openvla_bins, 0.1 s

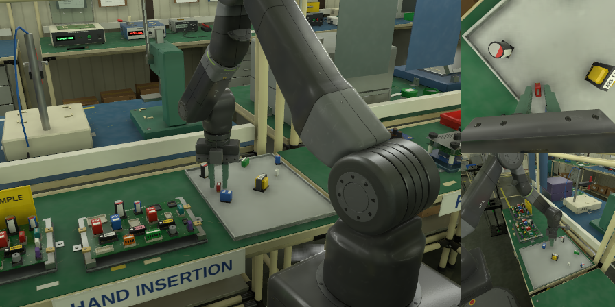R -32 80 1172, 1 91 41, 100 3 -8, 23. Camera 588, -1 -91 -42

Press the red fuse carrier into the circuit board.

128 128 128 128 128 128 0
